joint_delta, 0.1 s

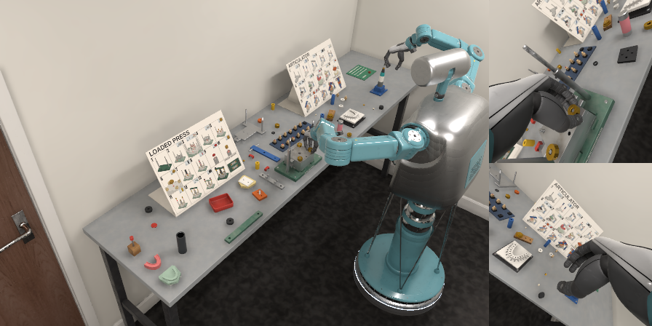R joints 135 81 -94 123 87 -86 43, 432 -350 298, 0 0 -100, 100 0 0, 29, tips 15 25 124, 23 69 125, 7 69 125. L joints 120 63 -125 120 64 -41 44, 490 244 88, 0 0 -100, -90 43 0, 18, tips 16 -32 124, 24 -65 125, 6 -64 125. Torso joints 283. Base. Camera -367 1674 1388, 51 -57 -64, -75 -66 0

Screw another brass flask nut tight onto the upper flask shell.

R499500499500499501500499t500501500i500500500m500500500 L462470544546367346802502t500501500i500499500m500499500 B500500500
